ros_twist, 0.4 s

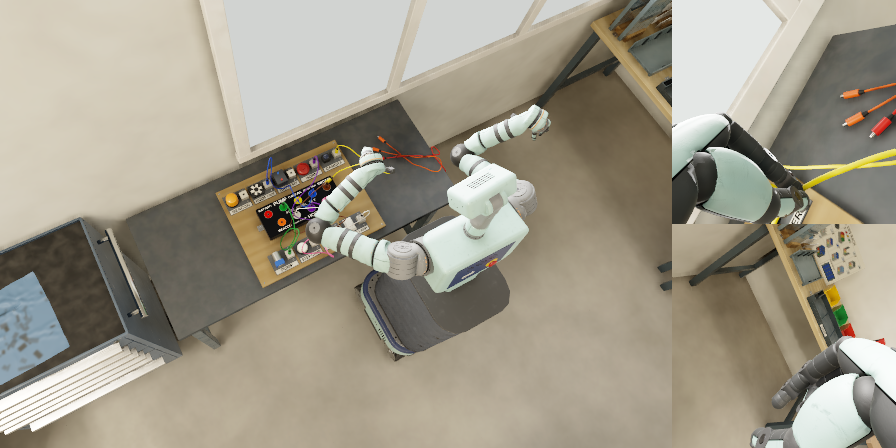R 270 -520 1059, -25 -4 -97, 17 -99 0, 11, tips 13 23 104, 13 55 105, 5 37 62. L 486 107 993, 0 0 -100, -93 38 0, 0, tips 13 -34 105, 14 -42 105, 5 -38 53. Base. Camera -154 722 2694, 26 -22 -94, -47 -88 7

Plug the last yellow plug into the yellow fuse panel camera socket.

right_twist: {linear: {x: 0.000, y: 0.000, z: 0.000}, angular: {x: 0.00, y: 0.00, z: 0.00}}
right_gripper: {position: 0.011}
right_thumb: {thumb_x: 0.000, thumb_y: 0.000, thumb_z: 0.000}
right_index: {index_x: 0.000, index_y: 0.000, index_z: 0.000}
right_middle: {middle_x: 0.000, middle_y: 0.000, middle_z: 0.000}
left_twist: {linear: {x: -0.023, y: -0.047, z: 0.134}, angular: {x: 0.01, y: -0.02, z: 0.02}}
left_gripper: {position: 0.000}
left_thumb: {thumb_x: 0.000, thumb_y: 0.000, thumb_z: 0.000}
left_index: {index_x: 0.000, index_y: 0.000, index_z: 0.000}
left_middle: {middle_x: 0.000, middle_y: 0.000, middle_z: 0.000}
cmd_vel: {linear: {x: 0.000, y: 0.000}, angular: {z: 0.000}}
